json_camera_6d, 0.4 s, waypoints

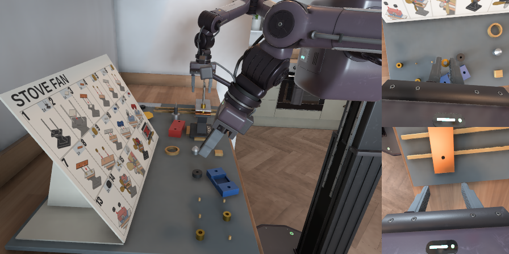R 47 -168 1093, -5 91 40, -100 -5 0, 62. L 32 46 531, -49 76 43, 20 -39 90, 14. Base. Camera 381, 5 -91 -40
{"right": {"position": [0.047, -0.168, 1.093], "rotation": [-0.024, 0.404, -0.915, -0.999, -0.052, 0.003], "gripper": 0.062}, "left": {"position": [0.032, 0.046, 0.531], "rotation": [-0.848, -0.529, -0.038, 0.200, -0.386, 0.901], "gripper": 0.014}, "base": [0.000, 0.000, 0.000]}

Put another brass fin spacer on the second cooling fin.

{"right": {"position": [0.047, -0.168, 1.094], "rotation": [-0.024, 0.402, -0.915, -0.999, -0.053, 0.003], "gripper": 0.062}, "left": {"position": [0.044, -0.067, 0.621], "rotation": [-0.846, -0.534, -0.010, 0.231, -0.383, 0.894], "gripper": 0.000}, "base": [0.000, 0.000, 0.000]}
